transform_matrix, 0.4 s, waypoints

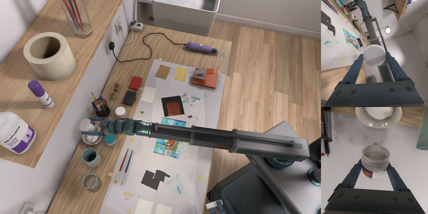R 811 -767 151, 76 -60 -27, 62 78 0, 66. L 486 -140 216, -26 -97 0, -25 7 97, 66. Camera 741 -158 1252, -25 -41 -88, -87 50 1
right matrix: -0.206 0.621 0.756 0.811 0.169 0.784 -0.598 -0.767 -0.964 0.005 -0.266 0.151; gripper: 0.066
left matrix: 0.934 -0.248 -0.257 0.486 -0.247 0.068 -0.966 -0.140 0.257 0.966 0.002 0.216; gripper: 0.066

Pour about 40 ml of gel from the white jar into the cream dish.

right matrix: -0.169 0.621 0.765 0.812 0.137 0.784 -0.606 -0.768 -0.976 0.003 -0.217 0.162; gripper: 0.056
left matrix: 0.934 -0.248 -0.257 0.486 -0.248 0.068 -0.966 -0.140 0.257 0.966 0.002 0.216; gripper: 0.056
